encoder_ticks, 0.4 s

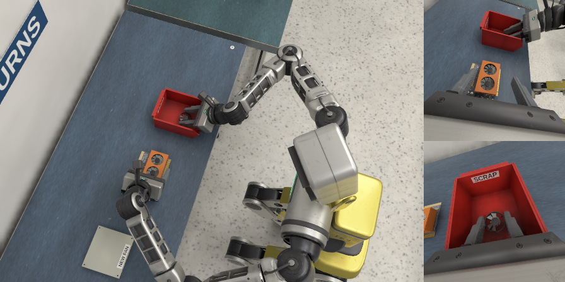R joints 66 54 -76 127 -152 77 73, 500 -183 25, 77 2 -64, 2 -100 1, 43. L joints 66 32 -51 83 -78 76 -46, 521 51 93, 3 -77 -64, -100 -4 0, 78. Torso joints 218. Base. Camera 275 449 1377, 8 -39 -92, -94 -32 6
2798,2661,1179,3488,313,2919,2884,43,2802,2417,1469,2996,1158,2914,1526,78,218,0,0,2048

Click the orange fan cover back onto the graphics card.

2798,2660,1178,3487,313,2918,2884,56,2784,2555,1532,3098,1238,2971,1531,78,218,0,0,2048
